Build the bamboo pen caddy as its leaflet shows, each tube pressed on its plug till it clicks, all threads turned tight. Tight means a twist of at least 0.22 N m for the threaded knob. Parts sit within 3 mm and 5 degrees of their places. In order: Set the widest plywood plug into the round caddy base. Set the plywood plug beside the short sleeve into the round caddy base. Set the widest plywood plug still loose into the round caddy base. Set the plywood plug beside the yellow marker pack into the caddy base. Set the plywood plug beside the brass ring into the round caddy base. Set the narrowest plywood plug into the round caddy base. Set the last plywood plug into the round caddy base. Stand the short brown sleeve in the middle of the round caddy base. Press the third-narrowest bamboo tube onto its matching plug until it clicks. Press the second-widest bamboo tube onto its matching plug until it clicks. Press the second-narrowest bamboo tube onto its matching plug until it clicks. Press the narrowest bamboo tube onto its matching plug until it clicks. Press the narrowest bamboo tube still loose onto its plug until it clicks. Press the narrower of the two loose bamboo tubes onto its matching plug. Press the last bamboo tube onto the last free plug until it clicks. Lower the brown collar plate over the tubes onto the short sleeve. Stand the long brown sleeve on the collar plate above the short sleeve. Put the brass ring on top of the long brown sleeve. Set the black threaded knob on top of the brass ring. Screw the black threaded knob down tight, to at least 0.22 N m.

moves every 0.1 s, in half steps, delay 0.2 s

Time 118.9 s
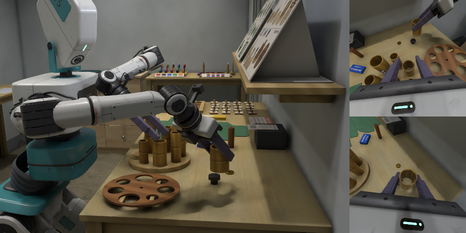C513 R532589507551570550570500429054e429545444 L489584541569565468457501410055e476528627

R422470568500472500500 L534478531519534527500
R422470568502472501500 L539482538522534527500
R422470568502472501500 L539484544525534526500
R421470569502474501500e496486502 L541482548528534523500
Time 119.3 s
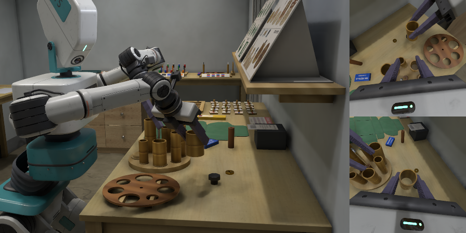C513 R514582522540571558583499444054e425544442 L494577547544582464436500423055e476530644

R421472569502474501500e497482503 L541480548527534520500
R421476569502474501500 L538480548527534518500
R422480570502472501500 L539480546526532516500
R421482572502472501500 L536482541525530513500
